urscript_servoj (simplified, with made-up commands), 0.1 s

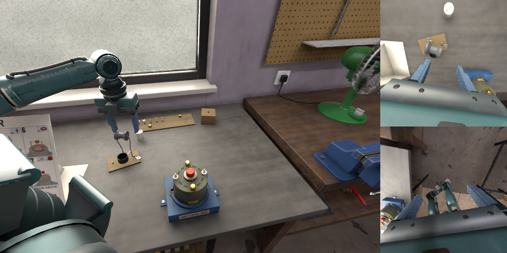R joints 109 65 -84 122 -71 105 -98, 351 -261 284, 1 0 -100, -37 -93 0, 110. L joints 108 92 -103 109 92 -95 -131, 350 469 177, 0 -1 -100, 53 -85 1, 62. Torso joints 433. Base. Camera 101 48 524, 66 44 -61, 55 -83 0
right: servoj([1.8940, 1.1366, -1.4595, 2.1337, -1.2359, 1.8304, -1.7094])
right: rq_move(0)
left: servoj([1.8935, 1.6098, -1.7972, 1.9060, 1.5990, -1.6628, -2.2800])
left: rq_move(111)
set_torso([0.433])
set_base([0.000, 0.000, 0.0000])

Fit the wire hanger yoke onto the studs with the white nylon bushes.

right: servoj([1.8934, 1.1365, -1.4599, 2.1332, -1.2369, 1.8303, -1.7101])
left: servoj([1.8633, 1.6264, -1.7931, 1.8023, 1.5731, -1.6474, -2.4799])
set_base([0.000, 0.000, -0.0002])
